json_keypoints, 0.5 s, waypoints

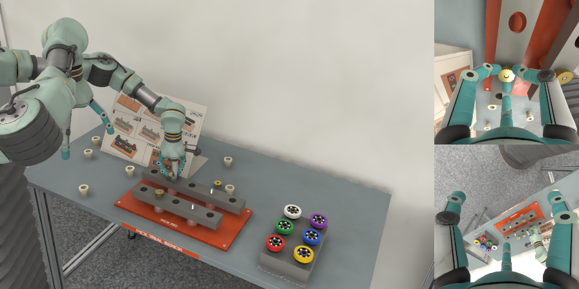R 384 15 445, 0 0 -100, 0 100 0, 142, tips 0 -82 147, 71 41 147, -71 41 147. L 581 373 92, 0 -1 -100, 27 -96 1, 24, tips 0 19 146, 17 -9 146, -17 -10 146. Base. Camera 705 -855 971, 2 86 -52, 100 2 6
{"right": {"points": [384.0, 14.9, 565.3, 383.3, -66.3, 445.4, 383.8, 95.8, 445.2], "thumb": [0.0, -81.8, 146.7], "index": [70.7, 40.8, 146.7], "middle": [-70.7, 40.8, 146.7]}, "left": {"points": [580.2, 374.0, 212.0, 586.5, 352.3, 92.2, 574.9, 394.2, 91.9], "thumb": [0.0, 19.4, 145.6], "index": [17.3, -9.1, 146.0], "middle": [-17.4, -10.4, 145.6]}, "base": [0.0, 0.0, 0.000]}

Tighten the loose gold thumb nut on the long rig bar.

{"right": {"points": [383.3, 14.6, 565.5, 382.7, -66.6, 445.6, 383.1, 95.5, 445.4]}, "left": {"points": [580.7, 374.0, 214.0, 567.2, 364.6, 94.2, 592.9, 381.5, 93.9], "thumb": [0.0, 20.3, 145.5], "index": [18.3, -9.5, 146.0], "middle": [-18.6, -10.5, 145.7]}, "base": [-0.1, -0.1, 0.000]}
